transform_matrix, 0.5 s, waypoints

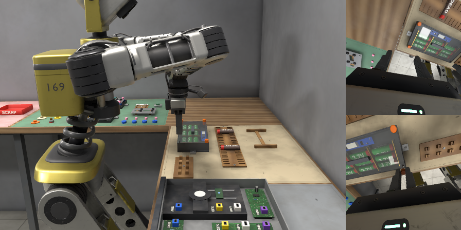R 266 154 82, 0 0 -100, -13 -99 0, 13. L 307 428 172, 0 0 -100, 1 -100 0, 60. Base. Camera 177 -937 449, 6 96 -27, 100 -7 -3
right matrix: 0.992 -0.127 0.000 0.266 -0.127 -0.992 -0.001 0.154 0.000 0.001 -1.000 0.082; gripper: 0.013
left matrix: 1.000 0.005 -0.003 0.307 0.005 -1.000 0.002 0.428 -0.003 -0.002 -1.000 0.172; gripper: 0.060
base: 0.000 0.000 0.000

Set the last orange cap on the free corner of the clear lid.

right matrix: 0.992 -0.129 0.001 0.266 -0.129 -0.992 -0.003 0.154 0.001 0.003 -1.000 0.055; gripper: 0.000
left matrix: 1.000 -0.005 -0.002 0.307 -0.005 -1.000 0.003 0.428 -0.002 -0.003 -1.000 0.171
